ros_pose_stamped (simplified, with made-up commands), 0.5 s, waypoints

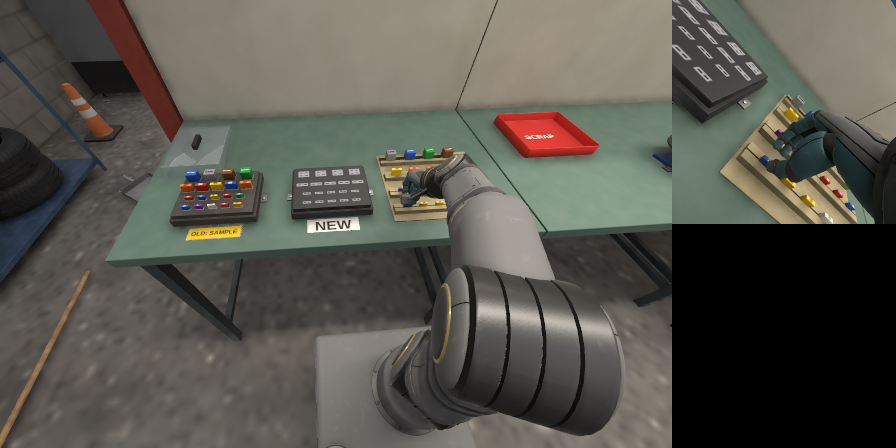R 447 -72 44, 10 0 -99, 99 0 10, 14, tips 13 26 105, 20 53 106, 5 53 105. Base. Camera 15 152 505, 62 -5 -78, -8 -100 0
pose: {position: {x: 0.4475, y: -0.0722, z: 0.0441}, orientation: {x: 0.708, y: 0.704, z: 0.035, w: 0.037}}
gripper: {position: 0.0141}
thumb: {thumb_x: 0.0125, thumb_y: 0.0260, thumb_z: 0.1045}
index: {index_x: 0.0198, index_y: 0.0528, index_z: 0.1055}
middle: {middle_x: 0.0053, middle_y: 0.0527, middle_z: 0.1048}
base: {forward: 0.0000, left: 0.0000, turn_left: 0.000}

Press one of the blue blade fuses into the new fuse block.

pose: {position: {x: 0.4464, y: -0.0721, z: 0.0291}, orientation: {x: 0.708, y: 0.705, z: 0.035, w: 0.037}}
thumb: {thumb_x: 0.0122, thumb_y: 0.0261, thumb_z: 0.1042}
index: {index_x: 0.0203, index_y: 0.0523, index_z: 0.1048}
middle: {middle_x: 0.0052, middle_y: 0.0523, middle_z: 0.1047}
base: {forward: 0.0001, left: 0.0001, turn_left: 0.000}
